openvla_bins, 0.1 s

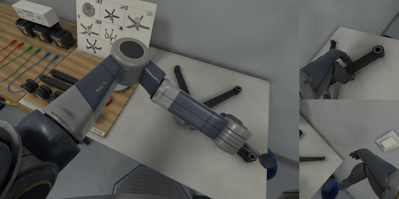R 488 -109 371, 1 53 85, 16 -84 52, 96, tips 15 -12 123, 21 106 124, 4 106 125, -13 107 122, -28 104 102. L 280 136 561, 0 53 85, -71 60 -38, 36, tips 15 -21 124, 23 -72 125, 6 -71 125, -10 -41 63, -22 -40 57. Base. Head 9 58. Camera 573, 0 -53 -85

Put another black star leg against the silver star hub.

128 128 128 128 128 128 255 128 128 128 128 128 128 128 128 128 128 128 128 128 128 128 126 123 121 128 128 128 94 128 128 128 128 128 128 128 128 128 128 129 129 128 128 128 128 128 128 128 128
